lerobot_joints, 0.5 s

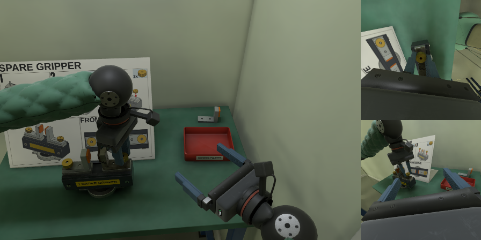R joints -21 15 11 125 90 -52 110, 552 -246 1076, 66 75 -7, 75 -66 4, 110. L joints 45 23 -70 109 50 -101 154, 607 -45 1000, -1 0 -100, -99 17 1, 25. Torso joints 945. Camera 160 -253 1539, 74 10 -66, 15 -99 2
{"right_j1.pos": -20.9, "right_j2.pos": 14.6, "right_j3.pos": 11.0, "right_j4.pos": 124.9, "right_j5.pos": 90.5, "right_j6.pos": -52.4, "right_j7.pos": 110.2, "right_grip.pos": 100, "left_j1.pos": 44.7, "left_j2.pos": 23.2, "left_j3.pos": -70.0, "left_j4.pos": 108.7, "left_j5.pos": 50.3, "left_j6.pos": -101.0, "left_j7.pos": 154.4, "left_grip.pos": 22, "t1.pos": 945.2}

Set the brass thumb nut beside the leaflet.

{"right_j1.pos": -20.8, "right_j2.pos": 14.6, "right_j3.pos": 11.1, "right_j4.pos": 124.9, "right_j5.pos": 90.5, "right_j6.pos": -52.4, "right_j7.pos": 110.3, "right_grip.pos": 100, "left_j1.pos": 50.4, "left_j2.pos": 22.8, "left_j3.pos": -73.1, "left_j4.pos": 108.6, "left_j5.pos": 55.2, "left_j6.pos": -99.9, "left_j7.pos": 134.6, "left_grip.pos": 0, "t1.pos": 944.5}
